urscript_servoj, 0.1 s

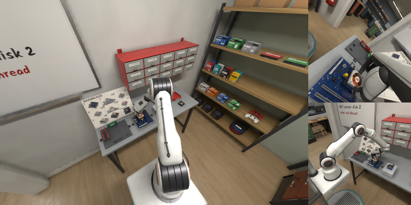R joints 24 51 84 -114 -73 52, 654 -112 69, 21 2 -98, -2 100 2, 33, tips 21 29 176, 21 103 178, 9 64 89, -15 61 79, -31 60 72. Torso joints 578. Base. Camera 12 113 881, 61 -37 -70, -52 -85 0
servoj([0.4186, 0.8916, 1.4730, -1.9936, -1.2689, 0.9144])
rq_move(193)
set_thumb([0.021, 0.029, 0.176])
set_index([0.021, 0.103, 0.178])
set_middle([0.009, 0.064, 0.089])
set_ring([-0.015, 0.061, 0.079])
set_little([-0.031, 0.060, 0.072])
set_torso([0.578])
set_base([0.000, 0.000, 0.0000])

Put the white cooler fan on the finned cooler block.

servoj([0.4181, 0.8987, 1.4720, -1.9927, -1.2623, 0.9065])
rq_move(222)
set_thumb([0.021, 0.044, 0.174])
set_index([0.023, 0.089, 0.175])
set_ring([-0.014, 0.060, 0.080])
set_little([-0.030, 0.059, 0.073])
set_base([0.000, 0.000, -0.0003])
